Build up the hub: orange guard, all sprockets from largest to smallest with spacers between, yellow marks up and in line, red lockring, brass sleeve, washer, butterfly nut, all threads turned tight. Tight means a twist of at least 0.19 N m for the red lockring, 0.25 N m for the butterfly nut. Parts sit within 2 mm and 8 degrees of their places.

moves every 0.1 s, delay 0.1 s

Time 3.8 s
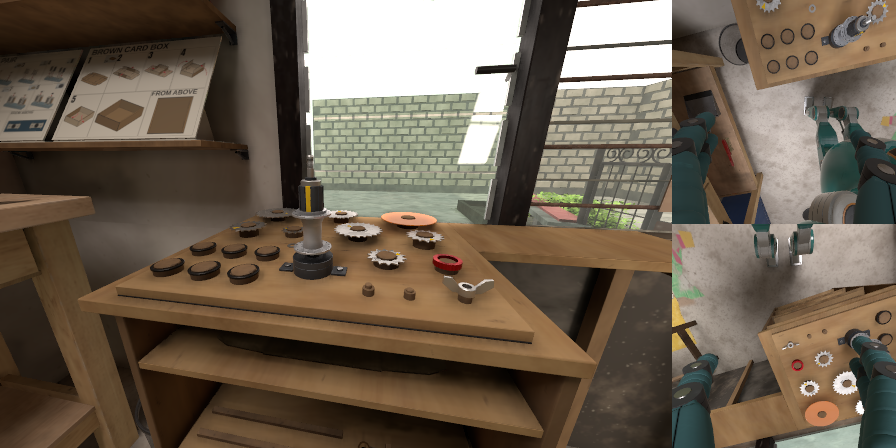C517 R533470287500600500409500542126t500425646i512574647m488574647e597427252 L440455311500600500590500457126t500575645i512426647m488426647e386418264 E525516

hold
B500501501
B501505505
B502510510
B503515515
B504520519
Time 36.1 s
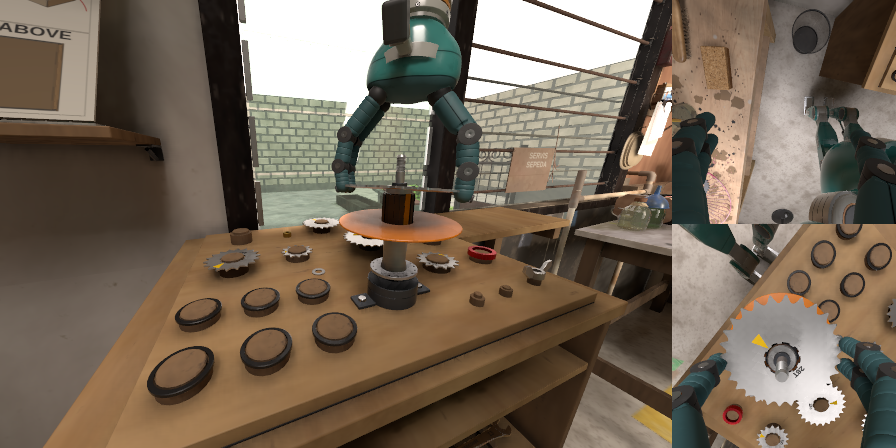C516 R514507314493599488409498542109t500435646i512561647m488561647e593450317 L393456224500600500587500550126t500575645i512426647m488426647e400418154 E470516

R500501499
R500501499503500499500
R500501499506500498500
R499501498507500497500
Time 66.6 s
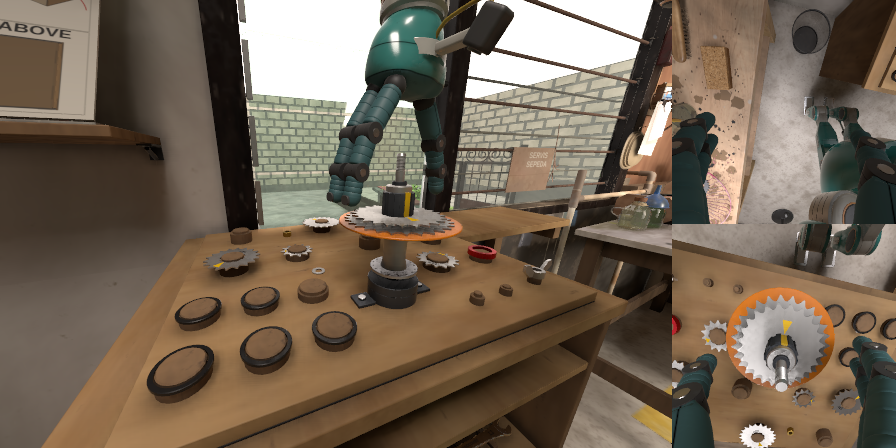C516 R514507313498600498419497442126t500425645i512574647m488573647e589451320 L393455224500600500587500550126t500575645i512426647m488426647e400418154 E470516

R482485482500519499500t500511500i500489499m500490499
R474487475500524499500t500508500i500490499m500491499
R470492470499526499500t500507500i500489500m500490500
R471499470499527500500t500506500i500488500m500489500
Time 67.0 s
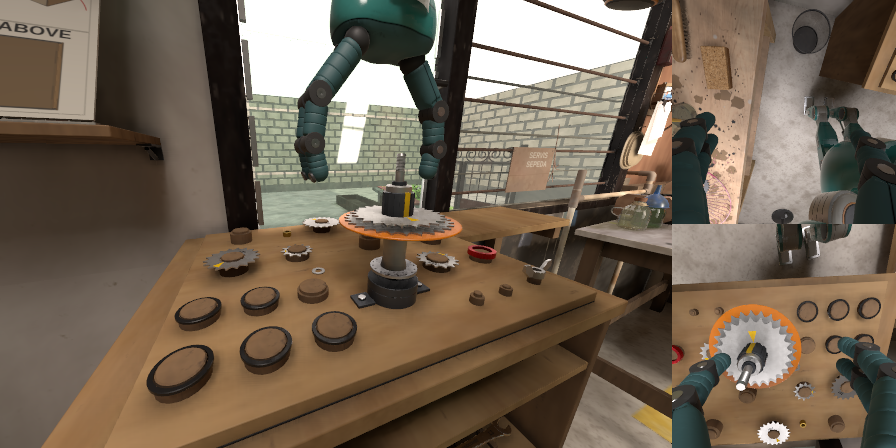C516 R505501304499600499405498468102t500439646i512558647m488559647e579450325 L393455224500600500587500550126t500575645i512426647m488426647e400418154 E470516

R477508476500525500500t500506500i500488500m500489500
R486518485500523500500t500507500i500488496m500489498
R494532493499525500500t500507500i500488490m500489493e489510504
R499543498499527500500t500508500i500487485m500488487e496517504
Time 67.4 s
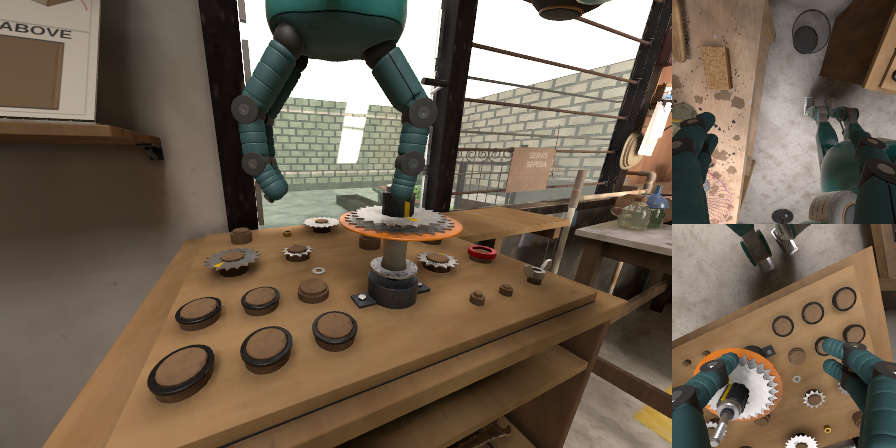C516 R497506296499600500400499505079t500448646i512542644m488544646e564450329 L393455224500600500587500550126t500575645i512426647m488426647e401418154 E470516

R500549500500529499500t500508496i500493490m500489486e494522505
R500547500500528500500t500509493i500497494m500496494
R500537499500522500500t500509490i500499498m500497496
R501524499500515500500t500511487
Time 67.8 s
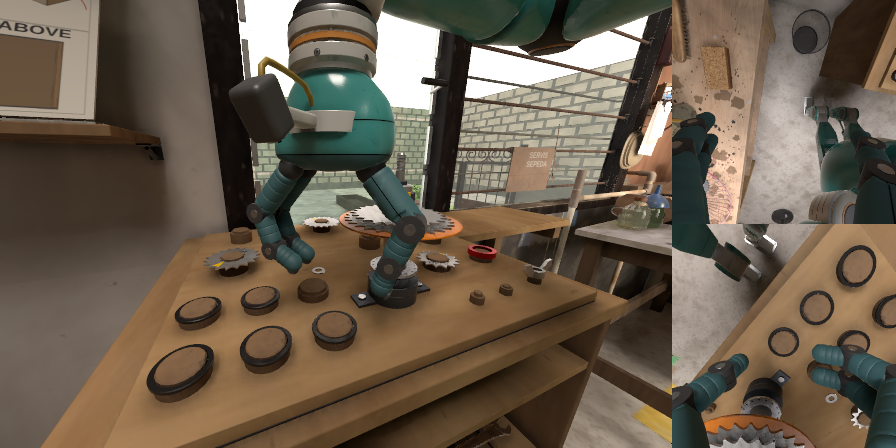C516 R496526296500600499410500544057t500459641i512532632m488533633e562458331 L393455224500600500587500550126t500575645i512426647m488426647e401418154 E470516

R500512500500508500500t500508496i500499499m500499499
Rt500498501m500500499
Rt500499498
Rt500501498m500499500
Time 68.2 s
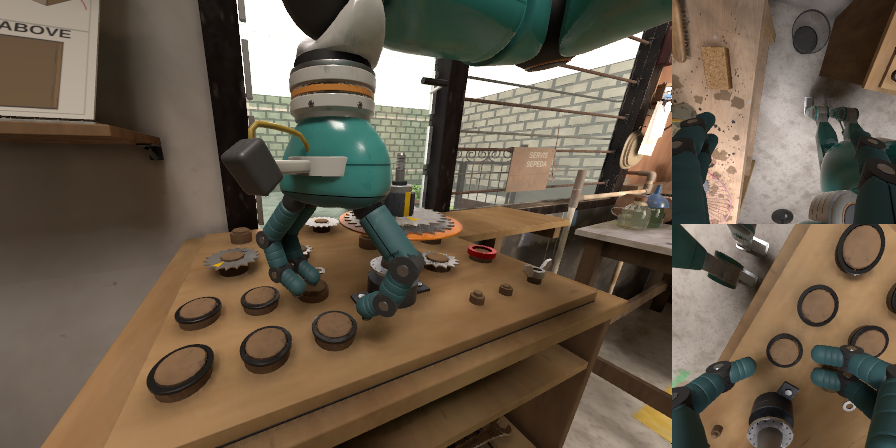C516 R496531295500600499415500553049t500465635i512531631m488531631e561463332 L393455224500600500587500550126t500575645i512426647m488426647e401418154 E470516

R501501500t500500498m500500501
R501507501500498500500t500500499m500499500
R501513502500496500500t500502498m500500499
R501515502500496500500t500502498
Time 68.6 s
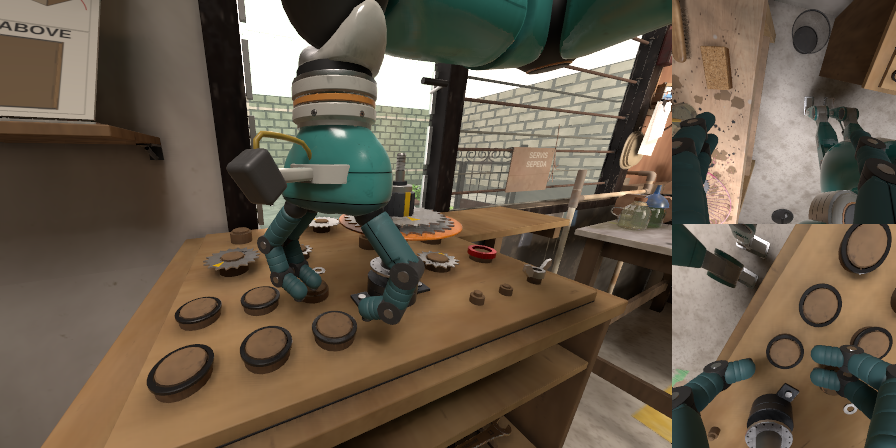C516 R497533296500600499414500552048t500466631i512531630m488531631e561463332 L393455224500600500587500550126t500575645i512426647m488426647e401418154 E470516

R500515502500497500500m500501500
R500513501
R500511500
R501506500
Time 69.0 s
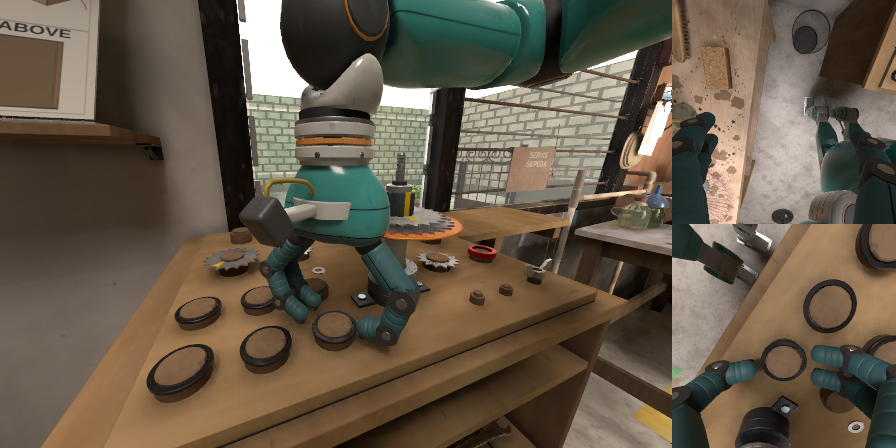C516 R497539296500600499413501549046t500468630i512531630m488531630e561467332 L393455224500600500587500550126t500575645i512426647m488426647e401418154 E470516

hold
R500500500
Rt500502500i500498500m500498500
Rt500501500
Rt500501500
Rt500501500
Rt500505500i500496500m500496500
Rt500512500i500489500m500489500
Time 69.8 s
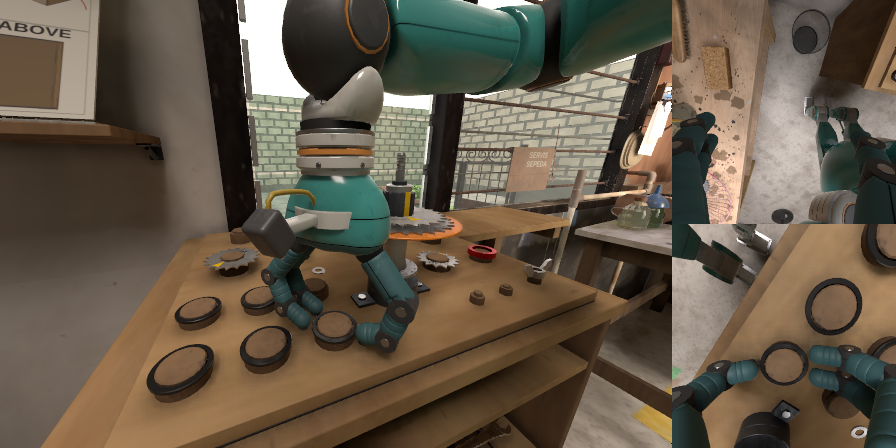C516 R497540296500600499413500549043t500469630i512529630m488529631e561468332 L393455224500600500587500550126t500575645i512426647m488426647e401418154 E470516

Rt500502499i500499500m500499500
Rt500502498i500498499m500499499
Rt500505496i500497497m500497497
hold
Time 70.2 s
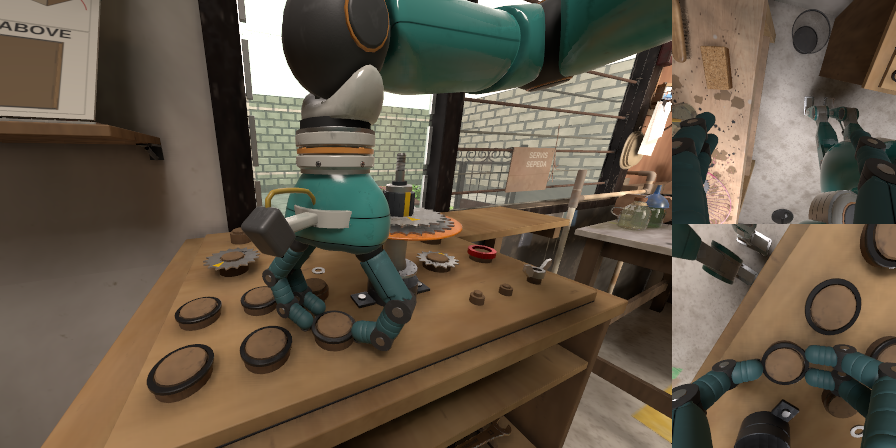C516 R497540296500600499413500549036t500473630i512526631m488526631e561468332 L393455224500600500587500550126t500575645i512426647m488426647e401418154 E470516

Rt500504499i500496499m500496499
Rt500502500i500498500m500498500
hold
R500499500
R500497500
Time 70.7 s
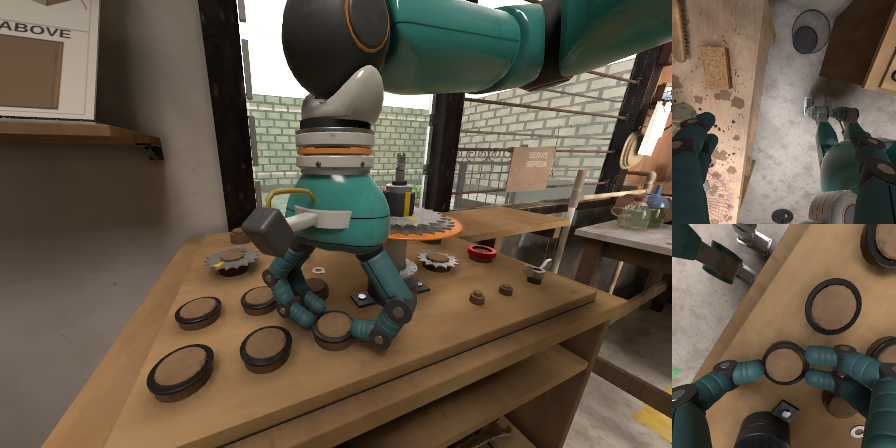C516 R497540296500600499413500549035t500474629i512526630m488526630e561468332 L393455224500600500587500550126t500575645i512426647m488426647e401418154 E470516

R500494500
R500492500
R500490501
R500489500
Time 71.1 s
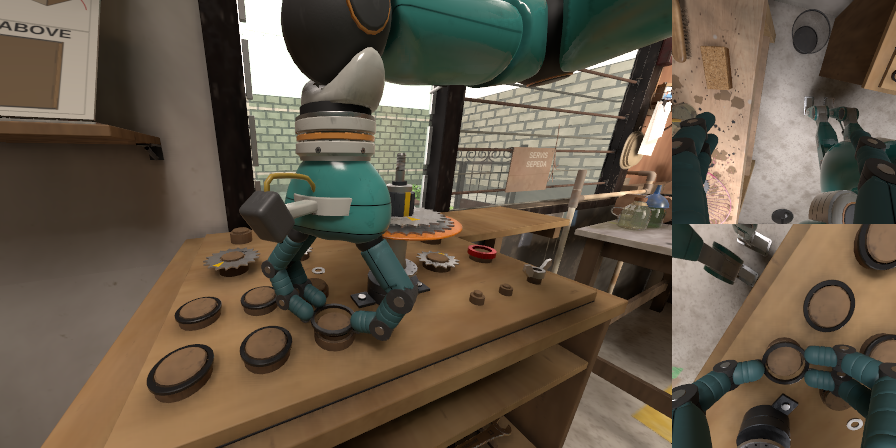C516 R497537296500600499413500549034t500474629i512525630m488525630e561467332 L393455224500600500587500550126t500575645i512426647m488426647e401418154 E470516

R500491500
R500494500
hold
hold
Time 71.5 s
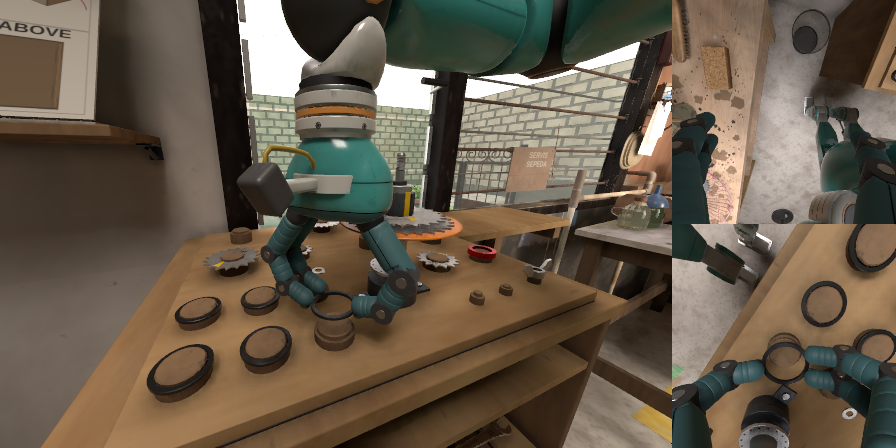C516 R497534296500600499413500549034t500474629i512525630m488525630e562465332 L393455224500600500587500550126t500575645i512426647m488426647e401418154 E470516

hold
R500491500
R500481500499500501500e502485497
R500476500
R500475500
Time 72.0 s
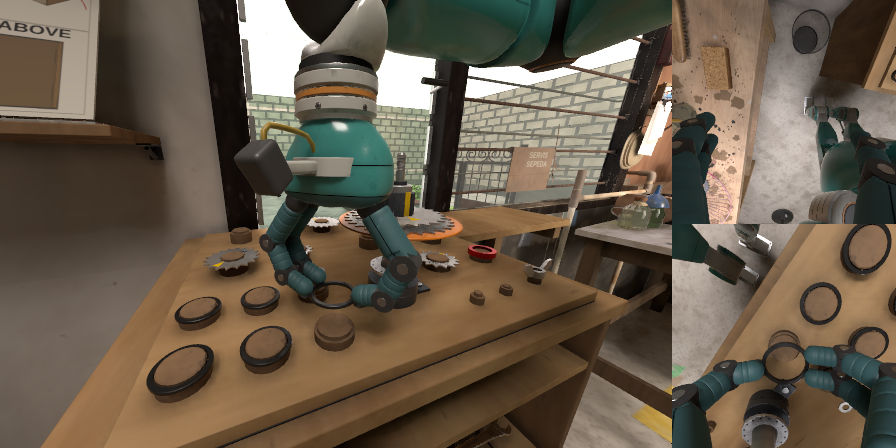C516 R497531296500600499413500549034t500474629i512525630m488525630e563462331 L393455224500600500587500550126t500575645i512426647m488426647e401418154 E470516

R500474500499500500500
R500473501499500500500
R500473501499500501500
R500474500498500501500
